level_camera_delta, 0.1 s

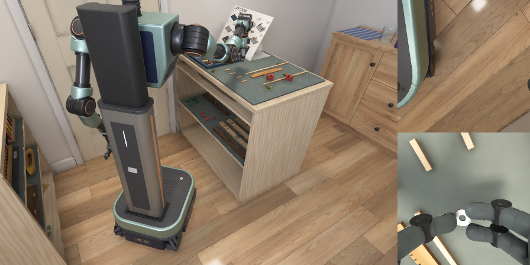R 262 603 1479, 0 100 0, -12 0 99, 7, tips 0 -15 130, 12 9 130, -12 9 131. L -516 1111 1100, -6 100 1, -96 -6 29, 126, tips 0 75 145, 12 -74 147, -12 -74 147. Base. Camera 1480, 0 62 78, 100 0 0

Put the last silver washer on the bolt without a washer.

R450500525501494500493t500504498i500497498m500497498 L500500500 B500500500
